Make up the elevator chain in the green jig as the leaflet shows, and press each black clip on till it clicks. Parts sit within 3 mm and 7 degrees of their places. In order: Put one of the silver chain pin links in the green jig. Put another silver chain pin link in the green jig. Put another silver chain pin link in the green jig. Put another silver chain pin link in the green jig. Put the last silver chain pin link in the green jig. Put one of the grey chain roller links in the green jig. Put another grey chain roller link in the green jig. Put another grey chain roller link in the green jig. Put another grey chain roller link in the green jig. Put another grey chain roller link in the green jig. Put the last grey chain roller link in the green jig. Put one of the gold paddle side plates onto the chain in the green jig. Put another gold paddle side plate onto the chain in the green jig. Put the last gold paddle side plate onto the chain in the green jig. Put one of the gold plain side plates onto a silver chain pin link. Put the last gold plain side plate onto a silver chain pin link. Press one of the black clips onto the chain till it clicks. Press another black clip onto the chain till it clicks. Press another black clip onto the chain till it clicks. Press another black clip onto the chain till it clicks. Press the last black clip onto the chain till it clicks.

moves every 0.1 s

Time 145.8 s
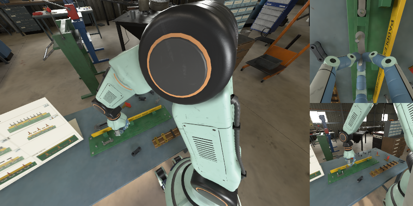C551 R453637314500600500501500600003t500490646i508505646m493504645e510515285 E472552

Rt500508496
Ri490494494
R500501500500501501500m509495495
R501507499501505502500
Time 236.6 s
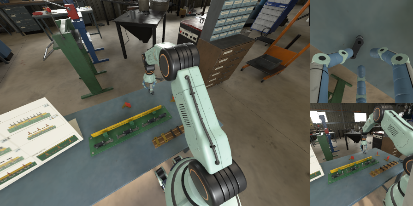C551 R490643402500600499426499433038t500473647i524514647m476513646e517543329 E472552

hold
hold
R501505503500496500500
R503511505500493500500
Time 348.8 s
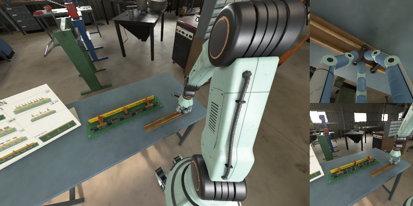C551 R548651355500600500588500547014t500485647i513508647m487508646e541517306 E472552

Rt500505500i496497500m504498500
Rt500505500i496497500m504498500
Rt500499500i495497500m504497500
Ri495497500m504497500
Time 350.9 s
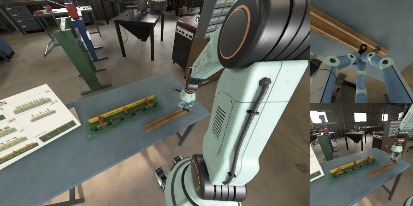C551 R548639355500600500588500547000t500489646i506503646m494503646e541512297 E472552

R470495503502481501500
R459492505502472501500
R453491507503465501500
R453491506504463501500
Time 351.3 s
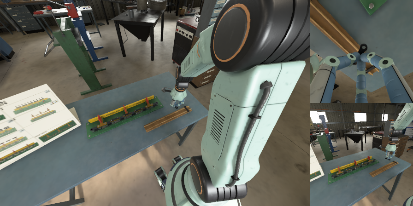C551 R531636358499600503563499578000t500489646i506503646m494503646e536512295 E472552

R455492506504462501500
R456492506504461501500
R456492506504461501500
R455492505505462500500
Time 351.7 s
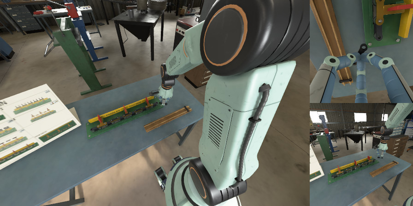C551 R511632360495600507509493599000t500489646i506503646m494503646e532512293 E472552

R453494506505463500500
R455499506505467500500
R461505505504473500500
R476513503502483500500
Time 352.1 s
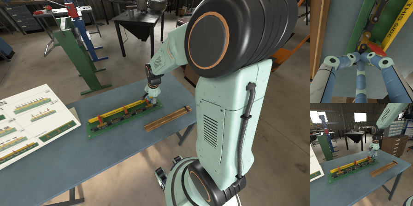C551 R492632363492599511460487591000t500489646i506503646m494503646e526514296 E472552

R491518501501493500500
R499518500
R500515500
R500508500
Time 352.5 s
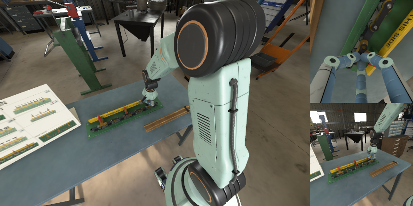C551 R490639363491599511454486588000t500489646i506503646m494503646e523517300 E472552

hold
hold
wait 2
R500501501
R499502503500499500500
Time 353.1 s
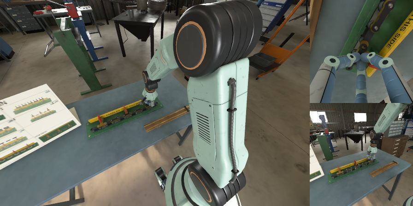C551 R490640363491599511454486588000t500489646i506503646m494503646e523517301 E472552

R498503504
R498504502
R499505500
R500505500
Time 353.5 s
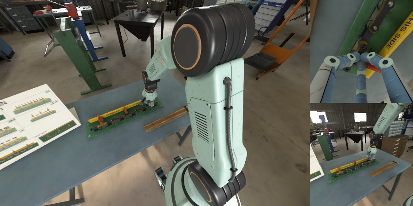C551 R489642364491599511454486588000t500489646i506503646m494503646e522518302 E472552

R500505500
R500505500
R500505500
hold
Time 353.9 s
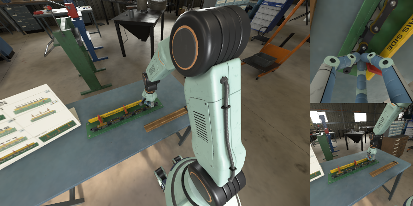C551 R489643364491599511454486588000t500490645i506504647m494504646e522519303 E472552

R500500500
hold
hold
hold
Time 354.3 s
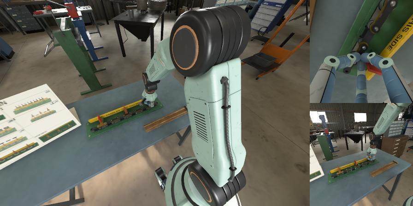C551 R489643364491599511454486588000t500490645i506504647m494504646e522519303 E472552

hold
hold
R500502500
R500504500
R500506500
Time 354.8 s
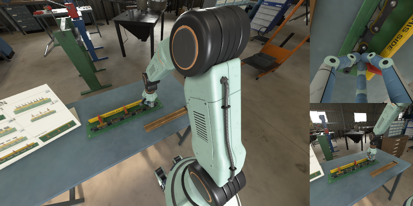C551 R489643364491599511454486588000t500490645i506504647m494504646e522519303 E472552

R500507500
R500509500
R500510500
R500512501500500500500
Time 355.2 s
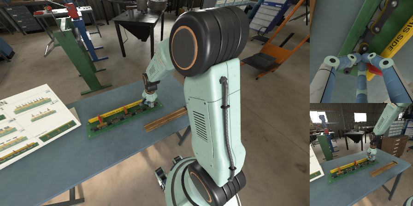C551 R489644365491599511454486588000t500491644i505505647m494506646e522519304 E472552

R500513501
hold
R499512501
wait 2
R499505501
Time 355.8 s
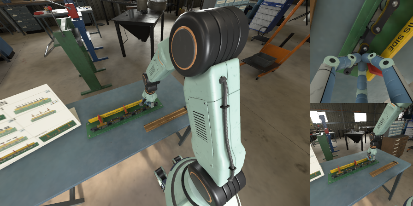C551 R489644365491599511454486588000t500492644i505506647m494506646e521519304 E472552

R499499501
R499498501t500501500i495495496m505495497
Rt500496501i504501499m497501499
Rt500492501i509504500m492504500
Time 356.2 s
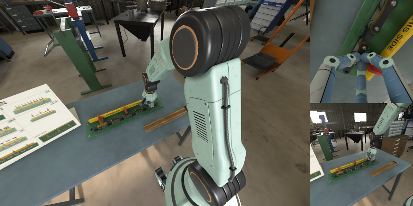C551 R489644364491599511454486588001t500490645i506504646m493504646e522519303 E472552

Rt500492502i509505501m491505501
Rt500494501i507504501
Rm497502501
hold
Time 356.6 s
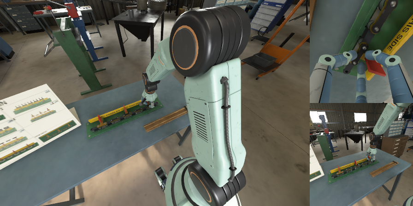C551 R489644364491599511454486588020t500481646i515509647m485509647e522519303 E472552

Rt500501500
Rt500501500
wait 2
R500490500
R501480500t500499500i501500500m499500500
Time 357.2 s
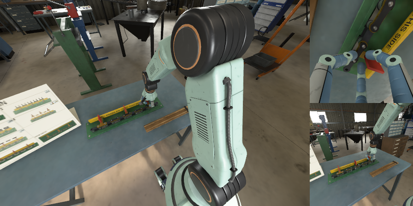C551 R489642364491599511454486588020t500482646i515509647m485509647e522518302 E472552

R502472499500501500500
R505470499499504500500
R516477500498509500500
R529489499498515501500
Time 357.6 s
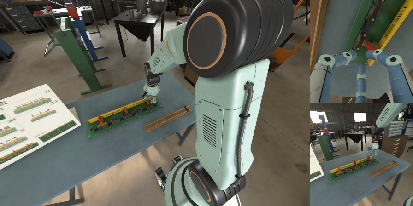C551 R494630364492599510463487592021t500481646i516509647m484509647e527514296 E472552

R543499498496524501500
R554504497495533501500
R557508497495537501500
R556509498495539500500
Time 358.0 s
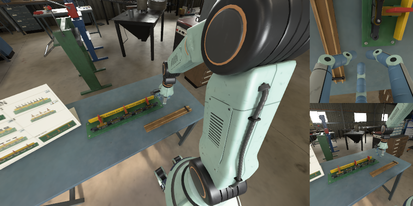C551 R514631363493599508505493600021t500481646i516509647m484509647e533512294 E472552

R554510498495539499500
R554510497495539499500
R557511498496539499500
R557512498496538498500
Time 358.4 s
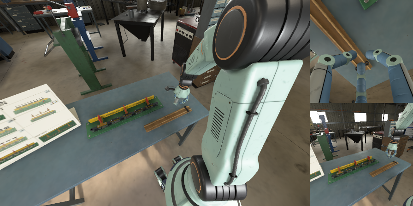C551 R539636362497600503560499580021t500481646i516509647m484509647e539513297 E472552

R553514497497533498500
R545516498498526498500
R529515499498518498500
R514512500499509498500
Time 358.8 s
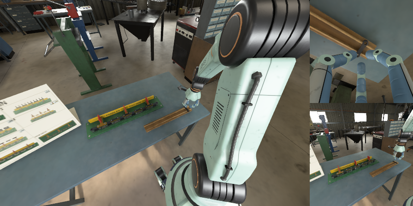C551 R558643361499600500588501548021t500481646i516509647m484509647e544515303 E472552

R505507500500503499500
hold
hold
R499505500
